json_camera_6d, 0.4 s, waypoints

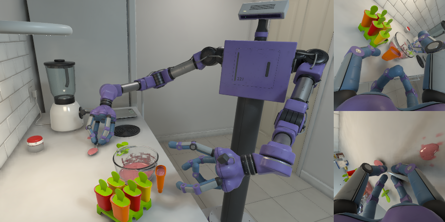R -328 142 1011, -6 91 -41, 72 32 61, 22, tips 0 -22 179, 21 -1 179, 0 20 179, -20 0 180. L 56 204 668, -91 25 32, -33 -92 -22, 65, tips 0 110 179, 47 0 179, 0 25 125, -47 0 179. Camera 497, 3 -95 -32
{"right": {"position": [-0.328, 0.142, 1.011], "rotation": [-0.691, 0.256, 0.676, 0.721, 0.323, 0.614], "gripper": 0.022, "thumb": [0.000, -0.022, 0.179], "index": [0.021, -0.001, 0.179], "middle": [0.000, 0.020, 0.179], "ring": [-0.020, 0.000, 0.180]}, "left": {"position": [0.056, 0.204, 0.668], "rotation": [-0.241, 0.305, -0.921, -0.329, -0.919, -0.218], "gripper": 0.065, "thumb": [0.000, 0.110, 0.179], "index": [0.047, 0.000, 0.179], "middle": [0.000, 0.025, 0.125], "ring": [-0.047, 0.000, 0.179]}}

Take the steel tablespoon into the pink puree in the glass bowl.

{"right": {"position": [-0.328, 0.145, 1.012], "rotation": [-0.691, 0.256, 0.676, 0.721, 0.323, 0.613], "gripper": 0.009, "thumb": [0.000, -0.014, 0.179], "index": [0.018, 0.000, 0.179], "middle": [0.000, 0.016, 0.179], "ring": [-0.010, 0.000, 0.179]}, "left": {"position": [0.056, 0.205, 0.668], "rotation": [-0.241, 0.305, -0.921, -0.329, -0.919, -0.218], "gripper": 0.065, "thumb": [0.000, 0.110, 0.179], "index": [0.047, 0.000, 0.179], "middle": [0.000, 0.025, 0.126], "ring": [-0.047, 0.000, 0.179]}}
